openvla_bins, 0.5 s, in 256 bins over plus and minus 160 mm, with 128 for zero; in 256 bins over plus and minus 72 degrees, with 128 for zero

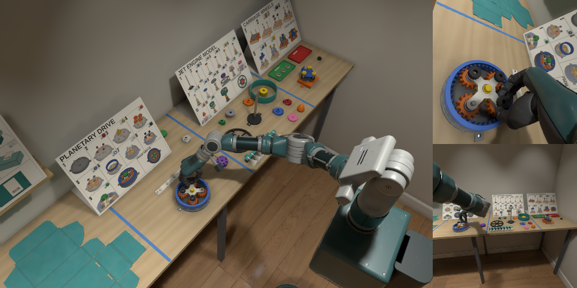R -100 153 1519, 0 62 79, -94 28 -21, 17, tips 16 32 123, 24 65 125, 6 64 124, -10 40 64, -21 40 57. Base. Camera 1351, 0 -61 -79

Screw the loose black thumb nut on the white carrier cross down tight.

129 130 127 128 170 182 3 128 132 126 127 124 127 127 124 126 128 128 125 128 129 126 128 128 128
